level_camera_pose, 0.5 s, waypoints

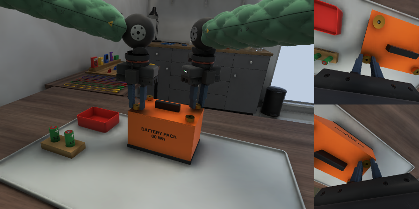R 138 234 591, 0 100 0, 89 0 45, 23. L -49 235 565, 0 100 0, 94 0 -33, 23. Camera 389, 2 38 92, 100 -5 0
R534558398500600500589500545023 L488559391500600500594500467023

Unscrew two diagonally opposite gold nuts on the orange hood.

R535558397500600500497500600014 L488559391500600500570500572014
